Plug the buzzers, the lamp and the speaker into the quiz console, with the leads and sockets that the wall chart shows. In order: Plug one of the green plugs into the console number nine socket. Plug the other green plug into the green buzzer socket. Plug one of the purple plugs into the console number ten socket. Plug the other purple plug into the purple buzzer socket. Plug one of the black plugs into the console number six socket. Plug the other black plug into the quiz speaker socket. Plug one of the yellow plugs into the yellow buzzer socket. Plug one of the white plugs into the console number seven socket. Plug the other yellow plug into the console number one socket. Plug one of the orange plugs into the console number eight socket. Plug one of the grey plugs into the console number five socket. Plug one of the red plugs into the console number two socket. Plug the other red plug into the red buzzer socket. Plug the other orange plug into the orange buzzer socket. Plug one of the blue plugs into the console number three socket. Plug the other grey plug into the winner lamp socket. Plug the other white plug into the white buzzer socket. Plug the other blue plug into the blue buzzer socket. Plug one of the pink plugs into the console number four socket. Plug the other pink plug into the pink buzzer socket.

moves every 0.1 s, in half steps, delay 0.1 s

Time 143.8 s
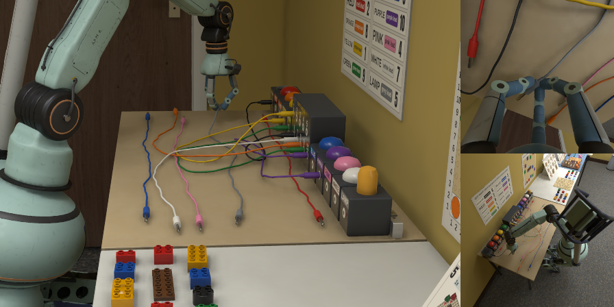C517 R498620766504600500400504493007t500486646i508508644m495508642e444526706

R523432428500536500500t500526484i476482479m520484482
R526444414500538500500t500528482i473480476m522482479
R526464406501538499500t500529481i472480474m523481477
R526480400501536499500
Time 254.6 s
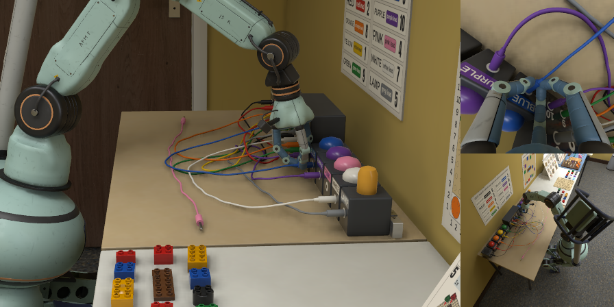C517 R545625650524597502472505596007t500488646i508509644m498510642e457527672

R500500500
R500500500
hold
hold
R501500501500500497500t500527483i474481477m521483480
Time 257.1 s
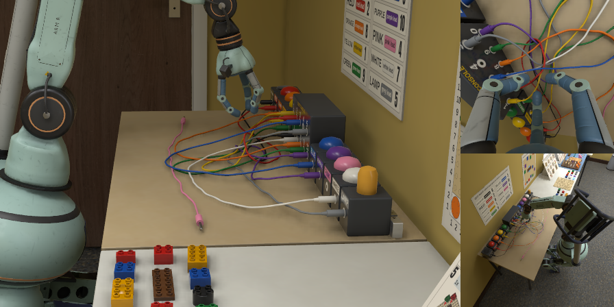C517 R514605694525597501428518567031t500477646i521512647m480512646e420512682

R450500592494468508500
R450500592494466508500
R450500592494468508500
R450502595494468508500
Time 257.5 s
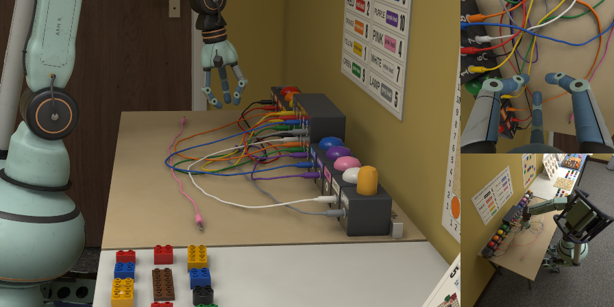C517 R503605714519598501413517546031t500477646i521512647m480512646e418511680

R450504595496466510500
R450510595496466510500
R451516591497466508500
R453526589497466508500
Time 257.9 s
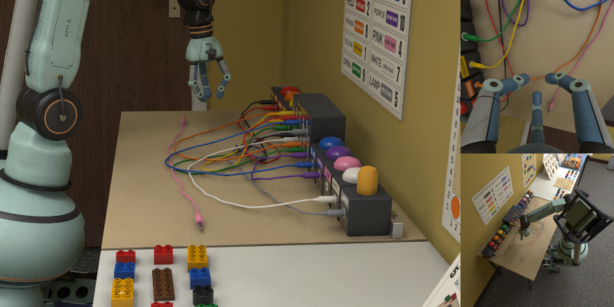C517 R492607734514599500404514523031t500477646i521512647m480512646e422512681

R453534589498466510500
R454540585498468510500
R454544585498468510500
R460542577498470507500
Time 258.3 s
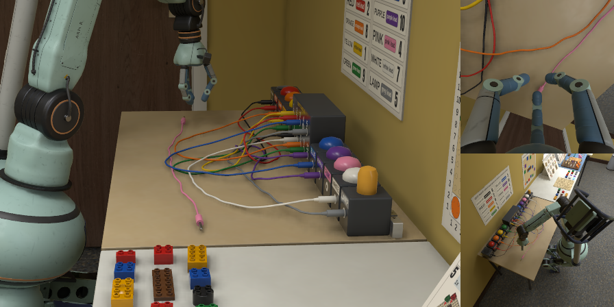C517 R481614753508600499400508498031t500477646i521512647m480512646e429515688

R468536562500476506500
R478524543501482504500
R485516528501488504500
R493508513
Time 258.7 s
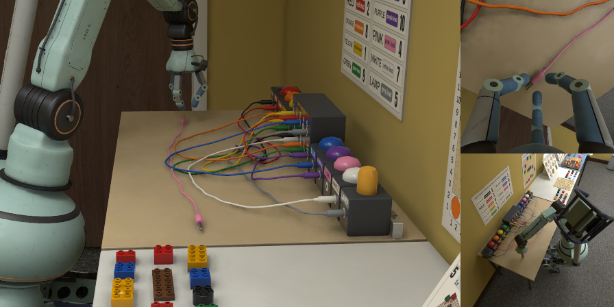C517 R475620765505600499402504481031t500477646i521512647m479512646e433518697

hold
hold
R500500500
R500502500
R496510498500504500500
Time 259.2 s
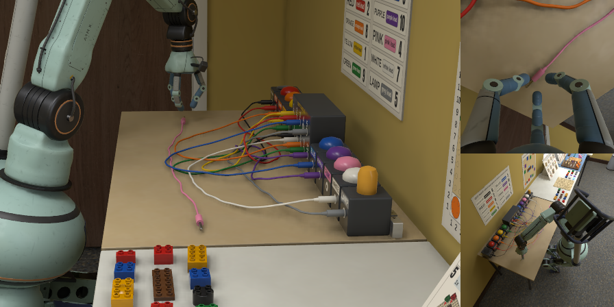C517 R474621765504600500402504480031t500477646i521512647m480512646e434519699

R494520497500506500500
R493532496500508500500
R492538494500510500500
R493534496500508500500
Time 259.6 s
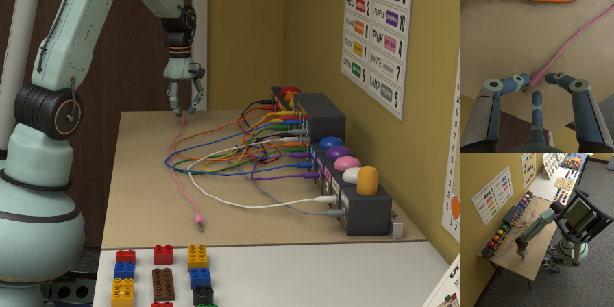C517 R473626765504600499401503485031t500477646i521512647m480512646e435519700

R496530498500506500500
R500522500
R500514500
hold
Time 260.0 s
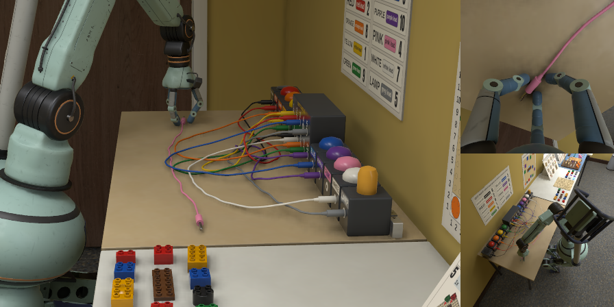C517 R472631764504600499401503489031t500477646i520512646m480512646e436520702

Rm500500501
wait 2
Rt500504500i496498500m503499501
hold
Rt500504500m503498500
R501508499t500504500i496498500m503498500
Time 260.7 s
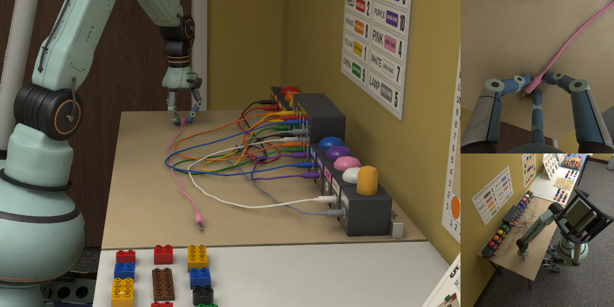C517 R472632765503600500401503489027t500480646i519510646m481511646e436520702

Rt500504500i496498500m503498500
Rt500504500m503498501
Rt500505500i497498501
Rt500501500i501500501m499501501
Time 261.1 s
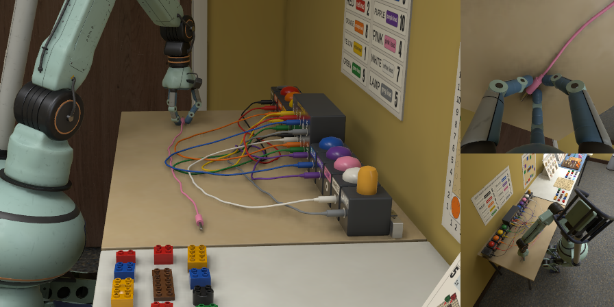C517 R472632765503600499401503489019t500484647i515509646m484509646e436520702

Rt500511494i486492492m513492493
Rt500522486i474484480m526485481
Rt500529480i466480470m534480471
Ri470479473m525482478
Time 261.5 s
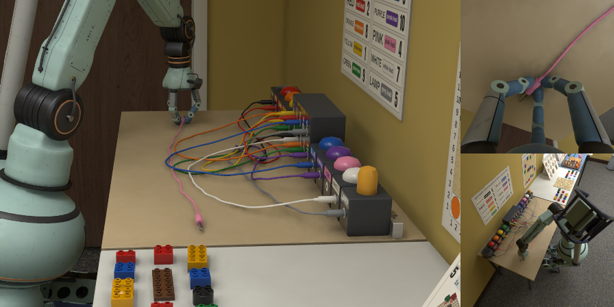C517 R472632764504600499401504489009t500486645i510509644m494508642e436521702

Rt500529481m519481482
Rt500527482i473478475m518480482
Ri474478475
Ri474477475m517479482
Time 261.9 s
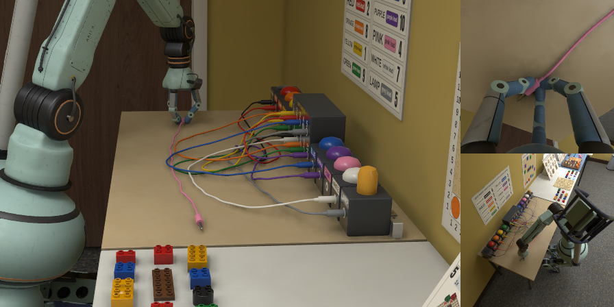C517 R472632764504600499401504489007t500487645i508508643m496508642e436521702

hold
R502496496
R506482489
R513460482500506500500t500526484i474482478m520483481
R520438472501518501500t500521488i480485484m514486487
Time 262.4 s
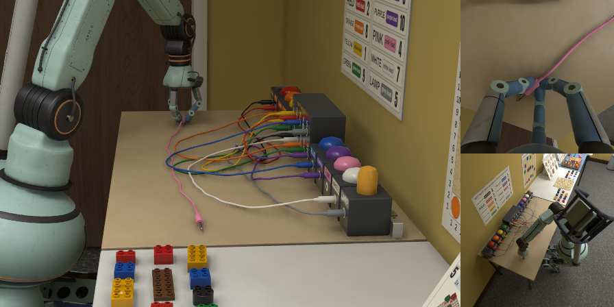C517 R473629763504600499401504489007t500486645i508508643m496508642e435520701

R528422462501528501500t500520489i481485485m514486488
R532416453500534500500t500522487i479484483m515485486
R540422440500538500500t500525485i476482479m518484483
R545438426501538501500t500527483i473480476m521482480
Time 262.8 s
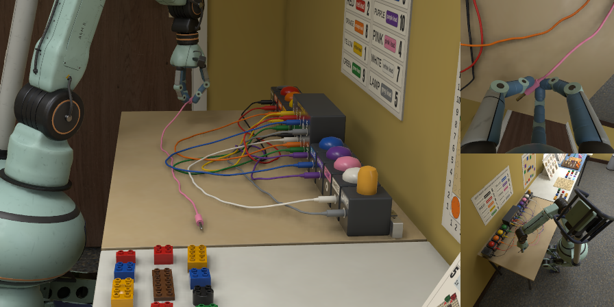C517 R479613754503600500401503511007t500486645i508509644m496508642e431516691

R550458416501538501500t500528481i472480474m522481478
R554476409499538501500
R554488406499538501500
R556492405500538500500
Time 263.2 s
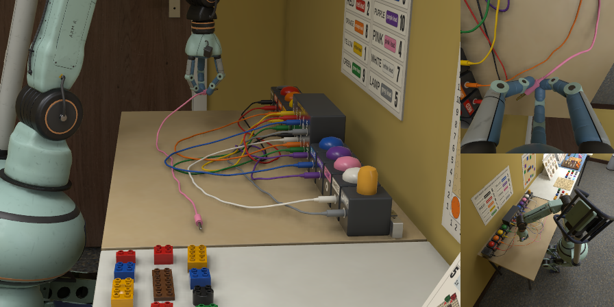C517 R489605738502600500407502535007t500486645i508509643m496508642e426513684

R556494405499538499500
R556494402497538500500
R554494404499538501500
R556494405500538500500
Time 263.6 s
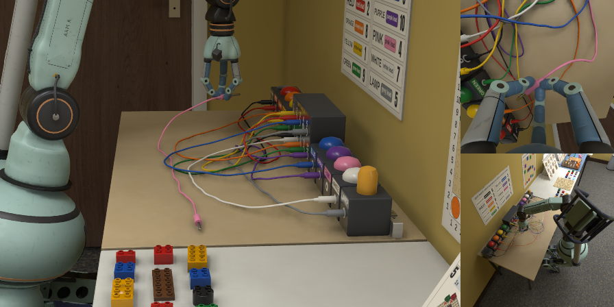C517 R502603715501600501423500564007t500487645i508509643m496508642e425513683

R557496406497538500500
R557498406497538500500
R563506409497538500500
R570518417499538499500
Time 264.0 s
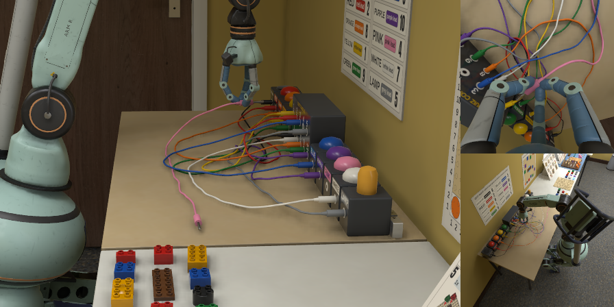C517 R515602695500600501444500583007t500487645i508509643m496508642e431514684

R571530429500534500500
R566538448499530501500
R552536467497520500500
R534526481499510499500
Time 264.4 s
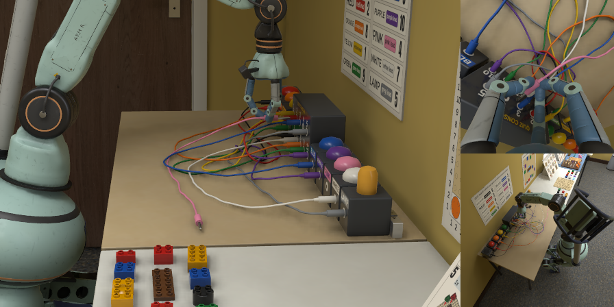C517 R529608681499600501466499594007t500487645i508509643m496508642e445520682

R519514491t500526484i475481477m521482480
Rt500520488i481484484m515486487
Rt500520489i481484485m514486488
hold
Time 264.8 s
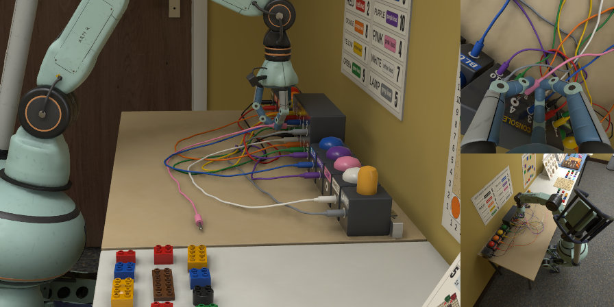C517 R533611679500600500468500595007t500486645i508509644m496508642e450523681

hold
R506502500499496499500
R511504500499494499500
R516504502
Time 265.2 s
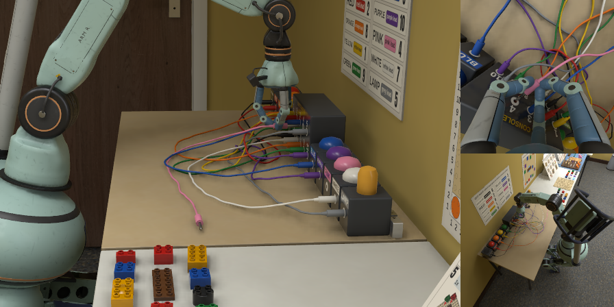C517 R533611679501600500466500594007t500486646i508509644m496508642e450523681

R517502503
R511502500
hold
hold
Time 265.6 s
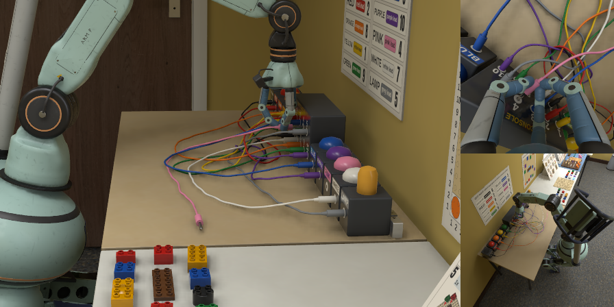C517 R536612680500600500465500594007t500486646i508508644m496508642e453524681

hold
R507500502
R516498502
R518500502
R518500502
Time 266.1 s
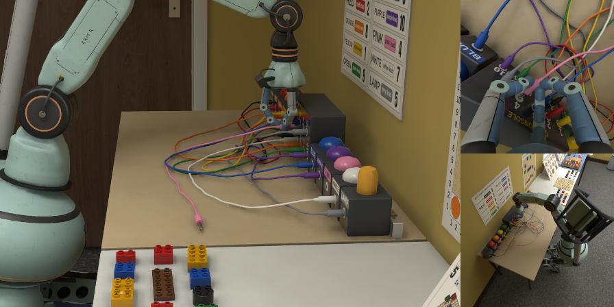C517 R537612680500600500465500594007t500486646i508509644m496508642e454525681

R520500503502500490500t500524486i477483481m516485485
R517500500502500479500t500526483i474481477m519483481
R518498502502500473500t500529481i471479473m521481478
R520498503502500473500t500528481i470479472
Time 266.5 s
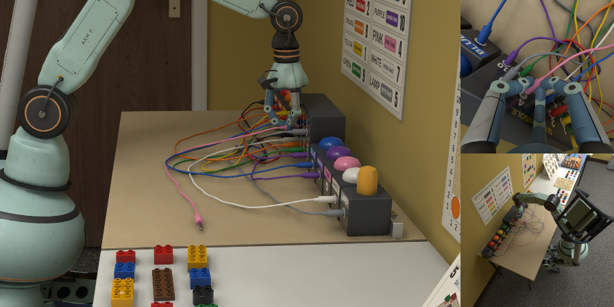C517 R540612680507600500465502594008t500486645i509509644m497509642e453524681

R521500502503500475500
R520498503502500479500i471479473
R510498502500500486500t500529481i470479473m521480477
R500498500
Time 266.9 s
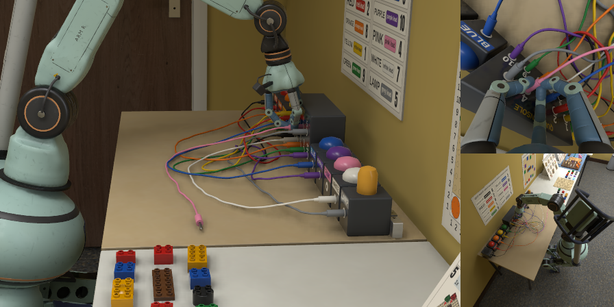C517 R542612680524597502466506594007t500487645i508509644m498509642e447521682

R499498499
R500498500
hold
hold
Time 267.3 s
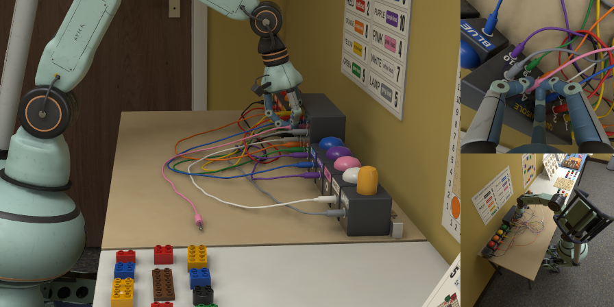C517 R542612680526597502466507594007t500487645i508509644m497509642e445520682

R500498500500500497500t500526483i474481477m520484480
R497498500500500494500t500513492i487489490m507492492
R496498501502500493500t500496499i505499500m491502502
R493500501502500490500t500490501i512503503m484506505
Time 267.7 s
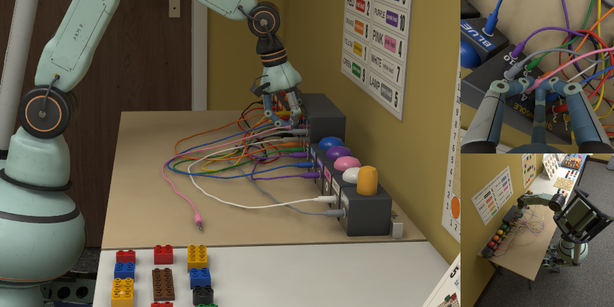C517 R542612680528596502466508594008t500486646i508509644m496508642e444519682

R493500501502500487500t500490501i513504503m485505505
R491498503500500489500t500491502i514503504m488502504
R489488500t500497501i507502502
R483476494501502499500t500501500i502500500
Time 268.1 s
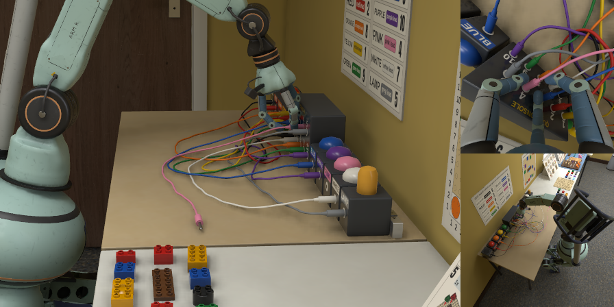C517 R540611681535593503467510594032t500475647i521512647m481512647e440517682

R474468481506512503500t500502500i499500500m499500500
R467470468508522506500
R464480451508528509500i499500500
R465492440510532510500
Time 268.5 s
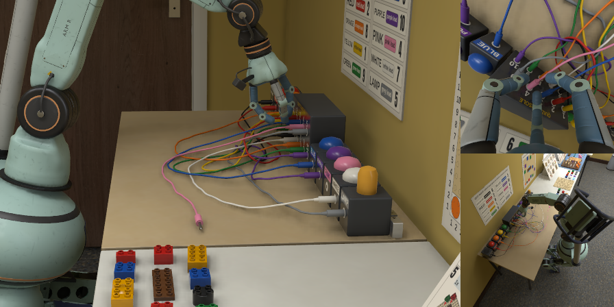C517 R534605675534594503478505597032t500477647i521512647m479511647e433515682

R466502433510534510500
R468510431510534510500
R468514431510534510500
R469514430507534510500
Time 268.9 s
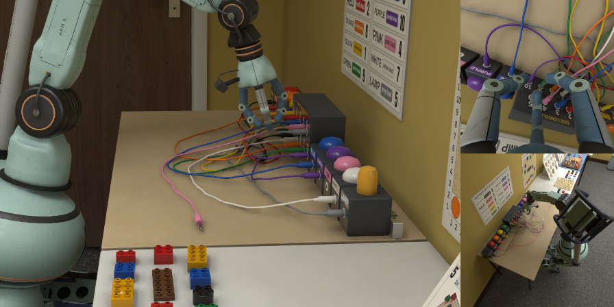C517 R527606661528596503503496600032t500477647i521512647m479511647e432514681

R469514430507534510500
R469514430507534510500
R468514431505534509500
R469514433504534510500
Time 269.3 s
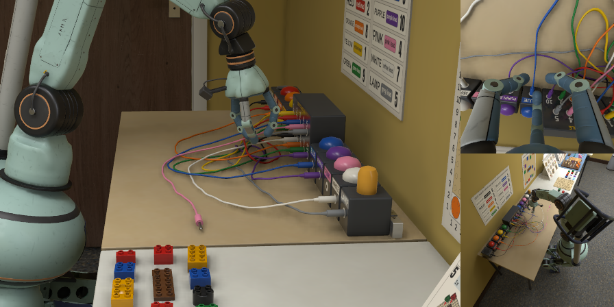C517 R520609646521598503528491596032t500477647i521512647m479511647e434515679

R468514431504534510500
R469514430504534510500
R469514430504536510500
R470514431504536510500
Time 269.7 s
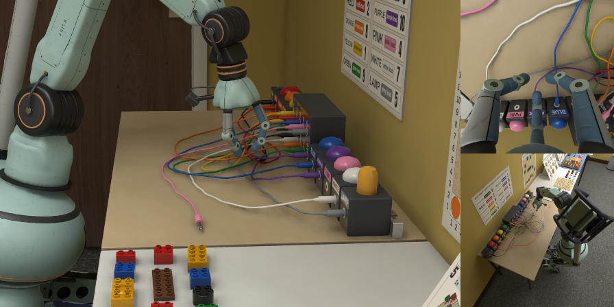C517 R513612631515599502552490585032t500477647i521512647m479512647e437516675

R469514430503534509500
R468514429501534510500
R468514431501536510500
R469514433501536510500
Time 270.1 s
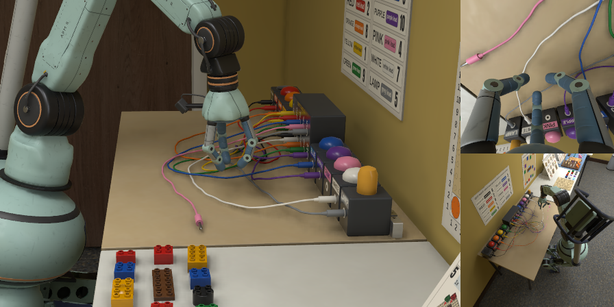C517 R507615617509600501571492570032t500477647i521512647m479512647e441518669

R469514430500534508500
R469516430500534508500
R468514431500534508500
R469514433498534510500
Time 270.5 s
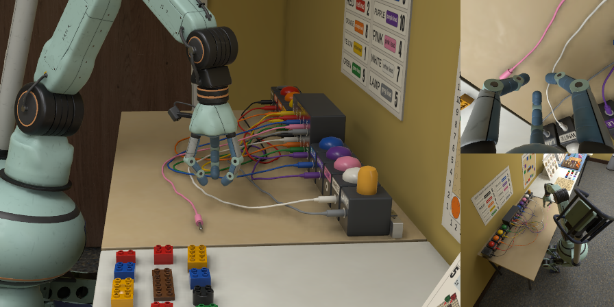C517 R499618600502600501589497546032t500477647i521512647m479512647e445520661

R473512440498530507500
R477510450497526506500
R482508464498518504500
R489504477498512504500
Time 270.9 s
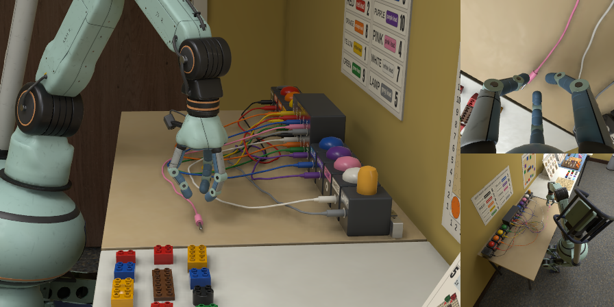C517 R493621588497600501597502526032t500477647i521512647m479512647e448523653

R495502489
hold
hold
R504510502
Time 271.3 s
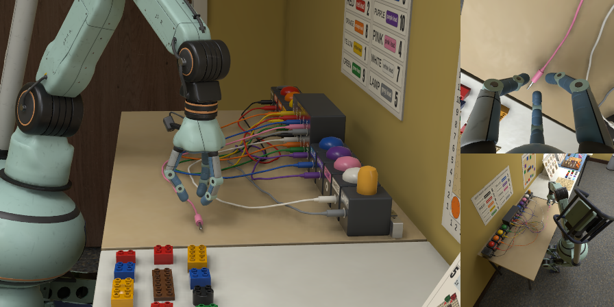C517 R492621586496600500597504522032t500477647i521512647m479512647e448524650

R507522504500498500500
R508534503
R508538503500498497500
R506538503500498497500
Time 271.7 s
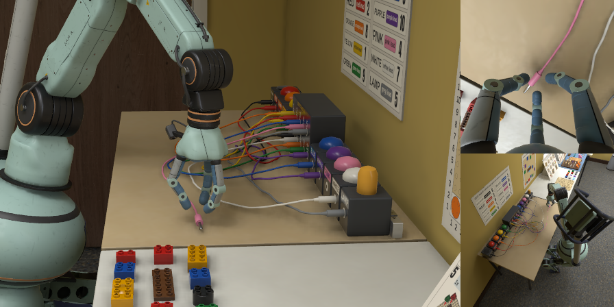C517 R494626586496600500597504523032t500477647i521512647m479512647e450525650

R501530501500498500500
R500522500
R500514500
hold
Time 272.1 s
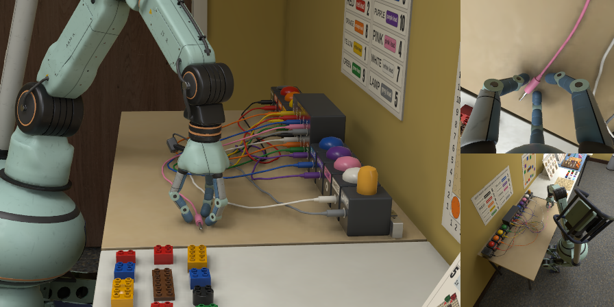C517 R494632587497600500597503524031t500477647i521512647m480511646e452527648

R500508500500500500500
hold
Rm500502501
Rt500505500i496498501m504499501
hold
Rt500506500i496498500
